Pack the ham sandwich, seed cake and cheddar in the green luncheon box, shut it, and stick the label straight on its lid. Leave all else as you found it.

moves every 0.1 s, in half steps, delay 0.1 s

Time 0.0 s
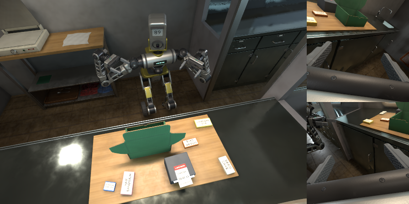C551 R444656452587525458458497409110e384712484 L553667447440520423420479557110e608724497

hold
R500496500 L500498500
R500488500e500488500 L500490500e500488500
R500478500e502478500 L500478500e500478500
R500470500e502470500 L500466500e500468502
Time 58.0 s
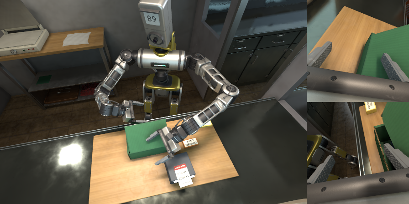C551 R481671366582553522521508403109e407674411 L491668309422556472465498594110e589639370

hold
hold
R499508498 L498524501
R498516500 L498530501
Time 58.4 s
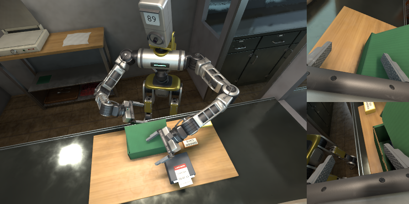C551 R481672366582553521520507402109e407675412 L491668309422556472465498594110e589640370

R498520500 L500534502
R497518497 L500536500
R497512497 L500538498
L501538496
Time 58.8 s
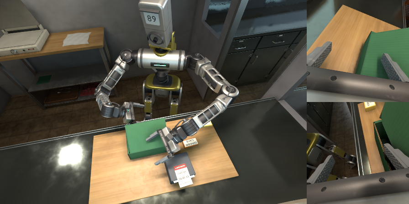C551 R481675367582553521520507402109e406676413 L490671310421555473466497594110e589641370

L501532496
L501532496
L501530494
hold
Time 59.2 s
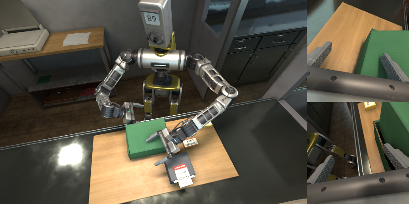C551 R481675367582553521520507402109e406677413 L490673310421555473466497594110e589642370

hold
hold
R498494510 L498524501
R494488523 L498530501
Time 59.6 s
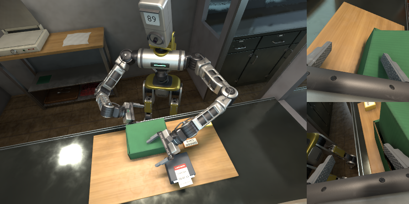C551 R481675367582553521520507402109e406677413 L491674309422556472465498594110e589642370

R493486529 L498534501
R493490527 L498530500
R496494516 L500528500
L502528499
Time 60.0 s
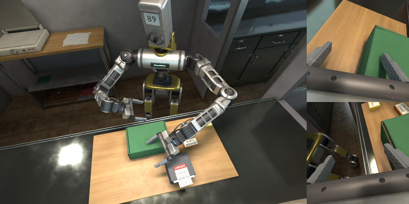C551 R480673373582553521520507402110e403677417 L490677309422556472465498594110e589644370

L502524499497500495500
hold
R500502500
L503522497
L503520497
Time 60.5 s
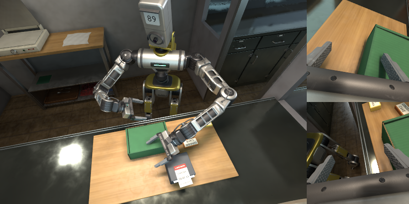C551 R480673373582553521520507402110e403677418 L490678309421555472465498594110e589645370

L502500499e499482498
L502478499
L501458496
R500498500 L500456500
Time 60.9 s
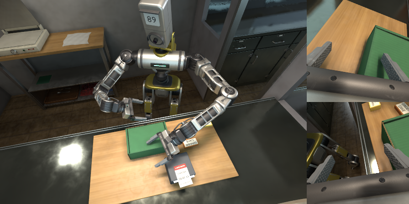C551 R480673373582553521520507402110e403677417 L490674309423557472465499594110e589641370

L500474500
hold
hold
hold
B500500496
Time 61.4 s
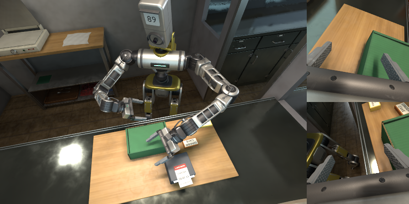C551 R480673373582553521520507402110e403677417 L490670309423557472465500594110e589639370

B500500483
B500500466
L496500501 B500500451
R498500501 B500500441
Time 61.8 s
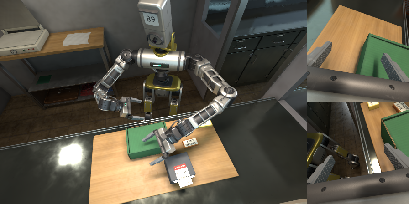C551 R475673375583553517515507401110e401677423 L483670310422557476470500596110e584639366

R498500501 L498500501 B500500436
B500500437
B500500443
B500500454
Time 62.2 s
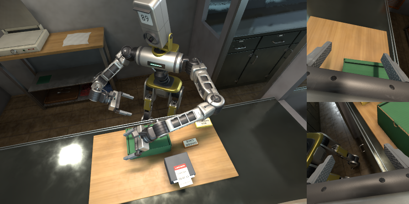C551 R457673384585553499494507400110e395677449 L451670319418557493491500600110e560639352

B500500469
L502500499 B500500487
R502500499 L505500497
hold
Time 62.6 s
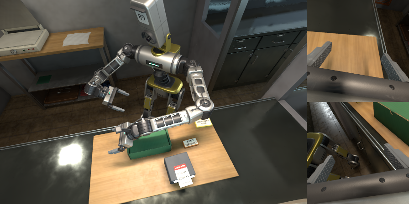C551 R452673388585553492486507401110e394677456 L440670324418557499499500600110e554639349

L500500500
hold
hold
hold
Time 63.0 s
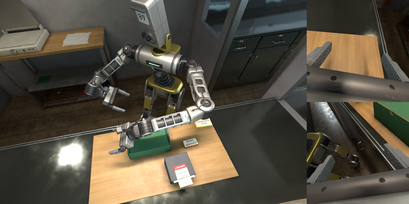C551 R452673388585553492486507401110e394677455 L441670324418557499499500600110e554639349

R515498481500504502500 L519494482492504500500
R531494458499508504467 L538488462483508502494
R546492439499510506500 L557484446474510504500
R553492429498512508460 L568484441470514503493
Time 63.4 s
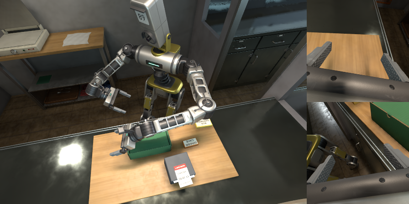C551 R455672384584554490484507402095e395676451 L445669320418557498502506600104e557639349

R556490425498514510468 L576480443468516502500
R556488425498516508460 L580480446468516502492
R556488425498516508467 L582482451471516501500
R554490423498514508484 L584482453471516501492
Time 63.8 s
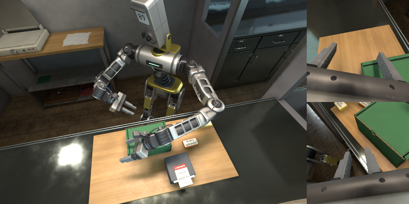C551 R469670366578559480472504404012e404672433 L463664306416554494513532594089e570643351

R554490423498514508500 L587482458468516502500
R553490429498514508500 L590482461468518502492
R543492443498512508500 L591484465469518500500
R532494456499510506500 L591486467469516500492
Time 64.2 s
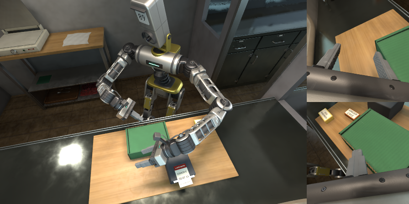C551 R481667350572563472463501407000e413665421 L483660297414551492524553581073e579644354

R516496477 L592490469471516501500
R504498493 L596490472471518501491e532498514
L597492475470518503500e531498516
L597494477468516502490e529500516
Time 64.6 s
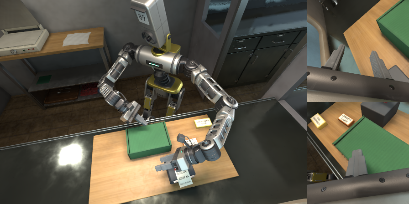C551 R484667345570565470460500408000e415664419 L504658291413548492533570563056e587644358

L596500479468516502500e525498515
L596504481468514502489e522500512
L595512483468514502500
L593520484468512502491
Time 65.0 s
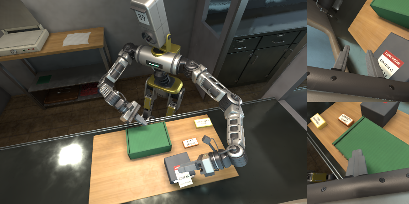C551 R484667345570565469460500408000e415664419 L523657287411545491537582544035e591644360

L586534485467510502500
L576548486467506502500
L547558487475502502500
L519562488482496500500
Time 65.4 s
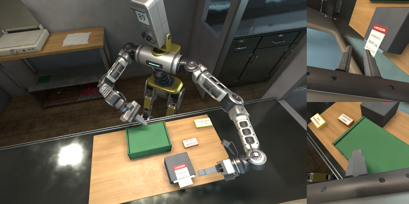C551 R484667345570565469460500408000e415664419 L542665283409540487537591520026e594647363

L503562488484494500500e505536512
L494556490487494501500e498546510
L487550493494494500500e493546511
L491530496498494500500e496530507
